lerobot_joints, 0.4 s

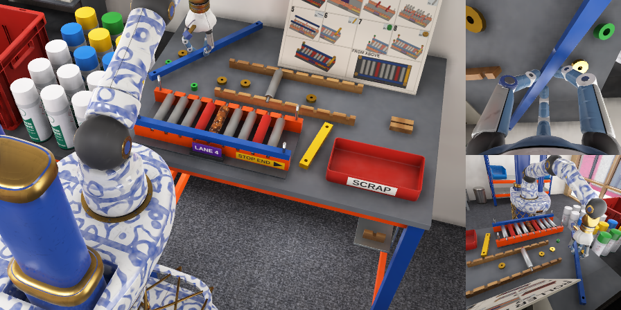R joints -6 65 0 49 -1 66 -52, 691 67 41, 1 -1 -100, 52 86 0, 27, tips 0 -14 148, 22 13 147, -21 14 148. Torso joints 538. Base. Camera -529 -518 1077, 61 25 -75, 36 -93 -1
{"j1.pos": -6.4, "j2.pos": 64.9, "j3.pos": -0.1, "j4.pos": 48.6, "j5.pos": -0.7, "j6.pos": 65.7, "j7.pos": -52.2, "grip.pos": 19, "thumb_x.pos": 0.0, "thumb_y.pos": -13.5, "thumb_z.pos": 147.8, "index_x.pos": 21.5, "index_y.pos": 13.2, "index_z.pos": 147.4, "middle_x.pos": -20.8, "middle_y.pos": 13.8, "middle_z.pos": 148.0, "t1.pos": 538.2, "forward.pos": 0.0, "left.pos": 0.0, "turn_left.pos": 0.0}

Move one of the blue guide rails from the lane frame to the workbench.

{"j1.pos": -6.4, "j2.pos": 66.9, "j3.pos": -0.1, "j4.pos": 48.5, "j5.pos": -0.8, "j6.pos": 63.7, "j7.pos": -52.1, "grip.pos": 17, "thumb_x.pos": 0.0, "thumb_y.pos": 21.1, "thumb_z.pos": 122.7, "index_x.pos": 14.2, "index_y.pos": -13.9, "index_z.pos": 137.5, "middle_x.pos": -13.4, "middle_y.pos": -13.1, "middle_z.pos": 138.0, "t1.pos": 538.3, "forward.pos": 0.1, "left.pos": 0.0, "turn_left.pos": 0.0}
